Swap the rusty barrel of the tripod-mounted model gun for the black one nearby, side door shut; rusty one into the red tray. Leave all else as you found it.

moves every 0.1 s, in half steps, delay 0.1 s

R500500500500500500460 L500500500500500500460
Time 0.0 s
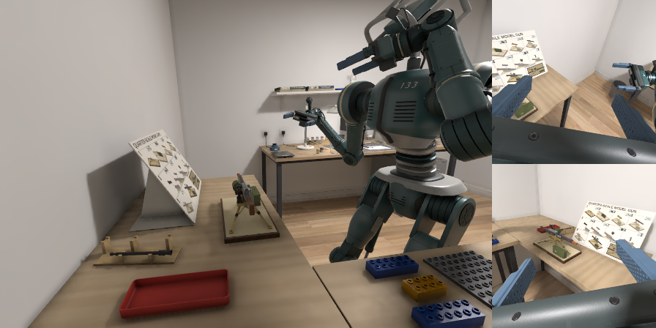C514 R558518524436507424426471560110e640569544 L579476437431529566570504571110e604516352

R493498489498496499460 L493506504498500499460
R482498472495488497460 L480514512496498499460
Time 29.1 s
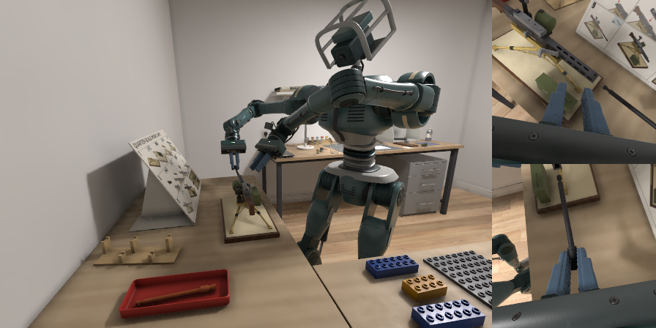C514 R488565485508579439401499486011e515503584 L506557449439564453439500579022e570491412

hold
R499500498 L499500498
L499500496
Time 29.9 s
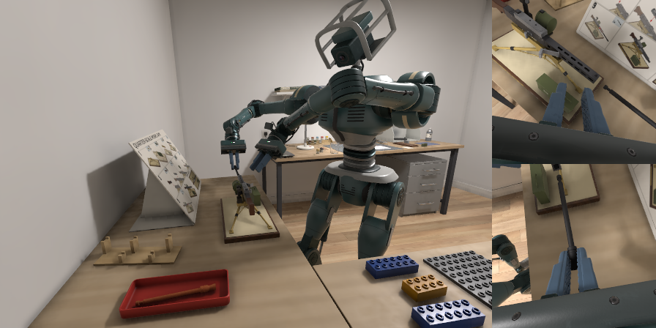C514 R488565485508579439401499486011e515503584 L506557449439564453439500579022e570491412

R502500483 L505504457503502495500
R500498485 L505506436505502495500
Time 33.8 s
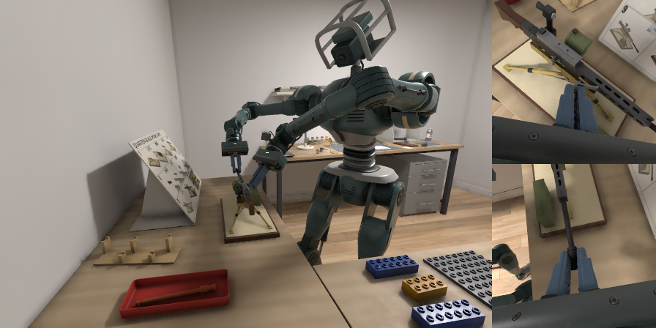C514 R491564468508579439401500486011e505506571 L504564426443570457440500580003e578492396

R507498450e476500459
R507498450e478500456
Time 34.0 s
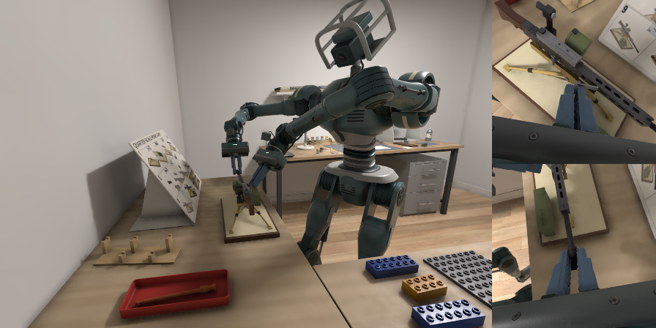C514 R492564463509579439401500486011e502507567 L504564426443570457440500580003e578492396

R506500455e481502462
R506500463e485502469
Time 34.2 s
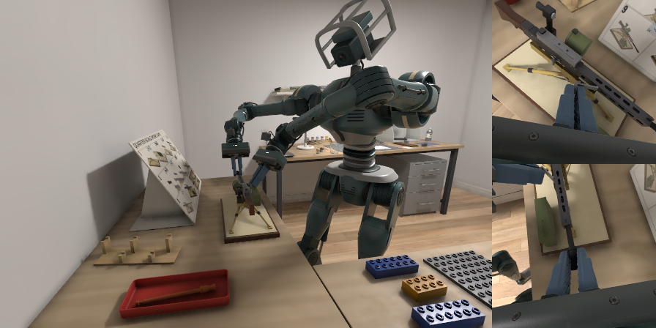C514 R492564457509579439401500486011e500507562 L504564426443570457440500580003e578492396

R505500474
R503498482 L500500500500502500500
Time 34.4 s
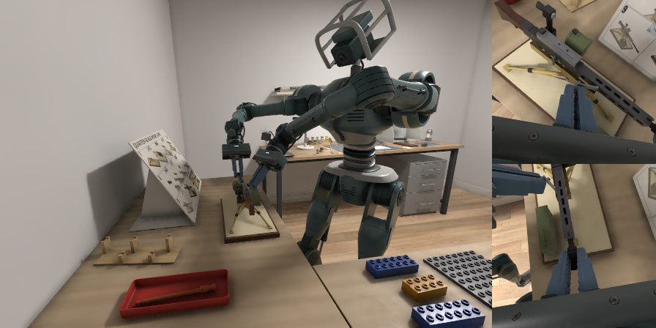C514 R493564454508579439401500486011e499507559 L504564426443570457440500580003e578492396

R502500491 L499500498500508500500
L499500496500516500500
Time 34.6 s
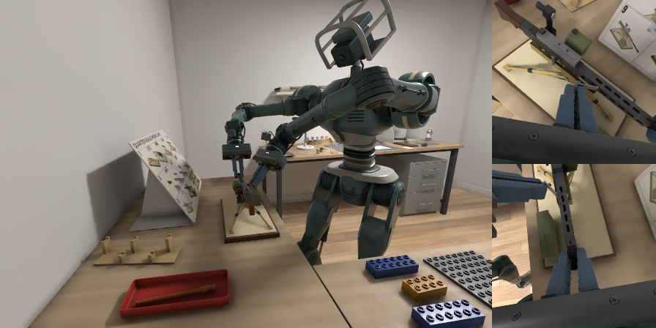C514 R493564453509579439401500486011e499507559 L504564426442570458441500581003e579492395

L498500494500526500500
L496500493500534500500
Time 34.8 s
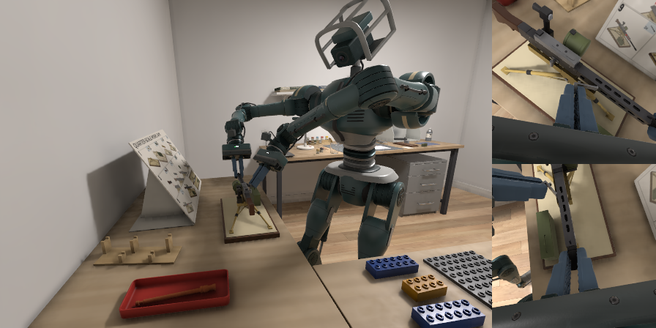C514 R493564453509579439401500485011e499507559 L504564426439570462447500585003e581492392

L494500491500536500500
L494500493500536500500e528486472
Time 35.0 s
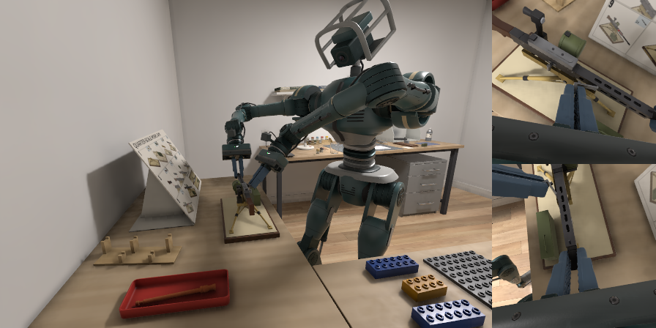C514 R493564453509579439401500485011e499507559 L503564425435570471460500591003e584491389

L494500493500534500500
L494498493500532500500
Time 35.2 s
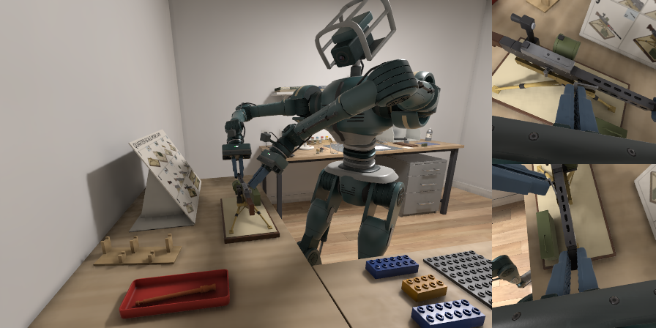C514 R493564453509579440401500486011e499507559 L502564424431570480472500596003e587490386

L495498495500526500500
L496498495498518501500
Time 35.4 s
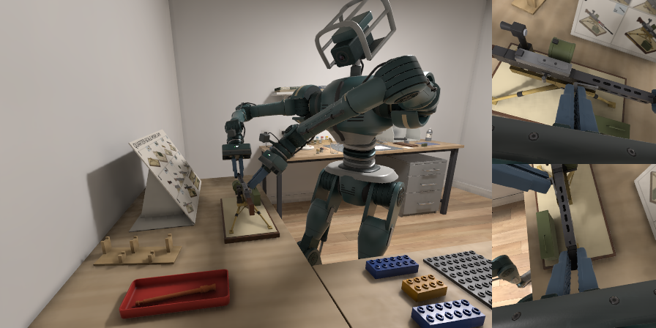C514 R493564452509579439401500485011e499507559 L501564424430570489484500599003e589489384

L499498498500510500500
hold
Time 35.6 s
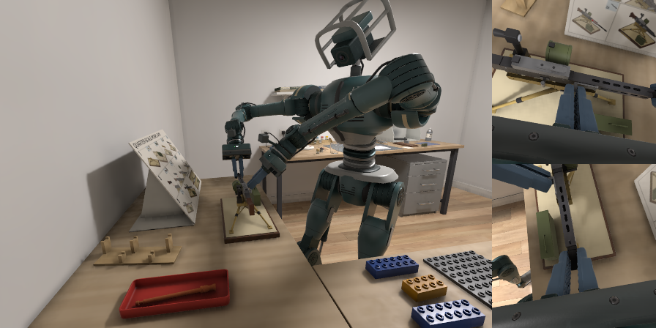C514 R493564453509579439401500486011e499507559 L501564424429570492489500599003e590489383

hold
R501500496500500500515 L499498498498500501519
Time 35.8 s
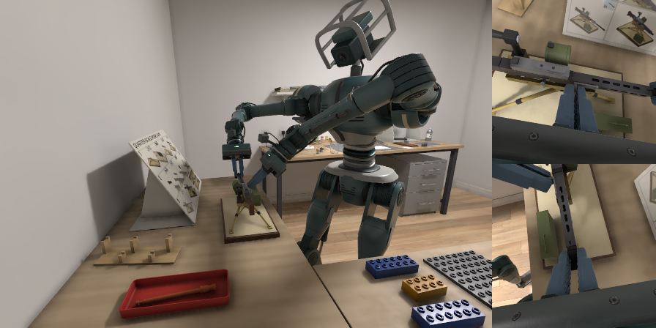C514 R493564453509579439401500486011e499507559 L501564424429570493490499599003e590489383

hold
hold
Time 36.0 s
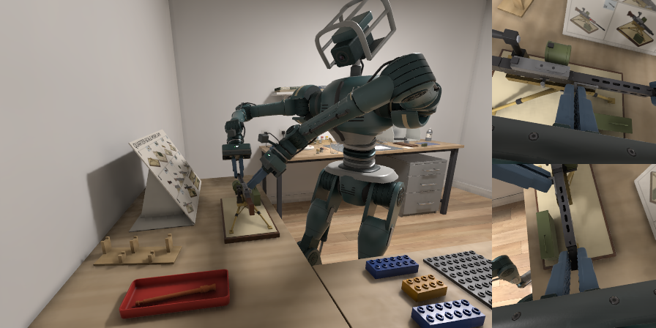C514 R493564452509579439401500485020e498507558 L501564423429570492490500599010e590489383

R500500500
R499498502 L502498501
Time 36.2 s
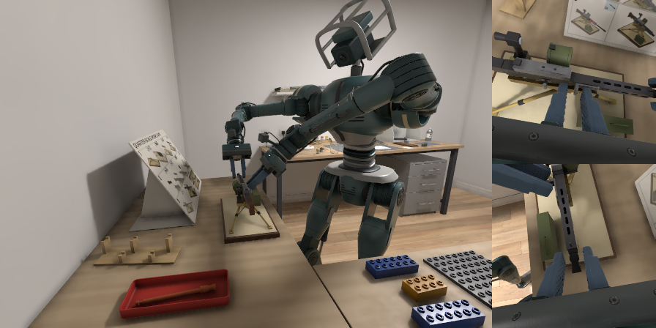C514 R493564452509579439401500486026e498507558 L501564423429570493490500599022e590489383

R497484513 L513486501
R497468526 L525470501e518472491
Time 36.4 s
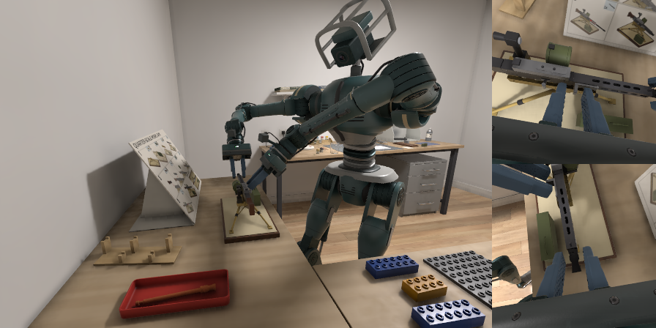C514 R493564452509579439401500486026e499507559 L502563423429570493490500599022e591488382

R497454536 L535456505e526458489
R495446541 L541446505
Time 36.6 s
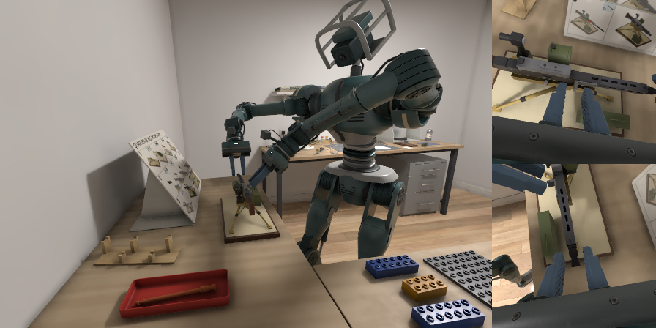C514 R493560455509579439401500486026e500505563 L505559423429570493490500600022e593483381

R495436549499500498500 L549436505
R494430554 L554432506e546446487
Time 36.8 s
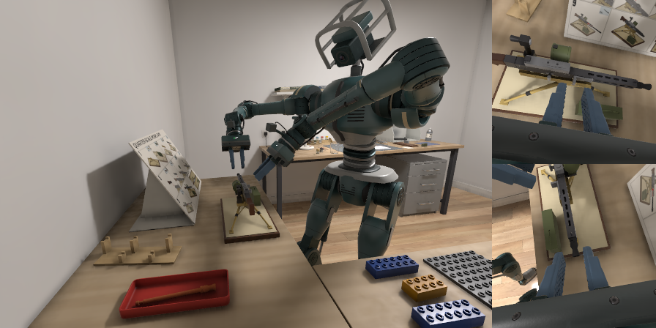C514 R492553460508579439401500486026e503503568 L510553424429570493490500599022e598479380

R496442547500500500500 L545442506e540452493
R496458532 L532460504e530466496
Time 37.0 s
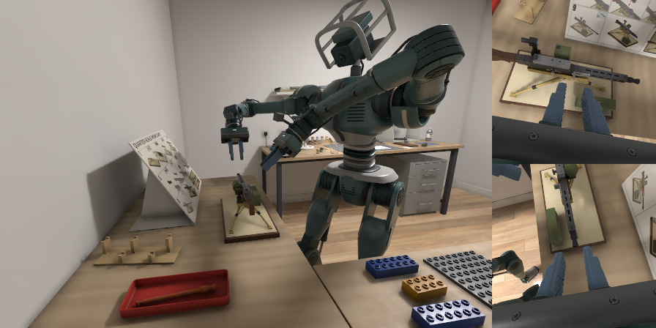C514 R491546466508579439401500486026e506502573 L515545425429570493490500599022e602473379

R496478516 L516480500
hold
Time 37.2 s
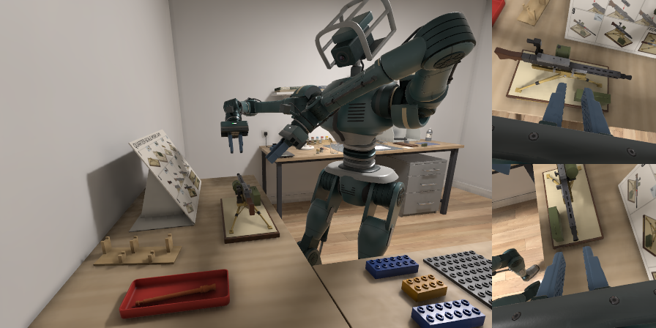C514 R491542469508579439401500486026e507501575 L518541425429570493490500599022e605471379

hold
hold
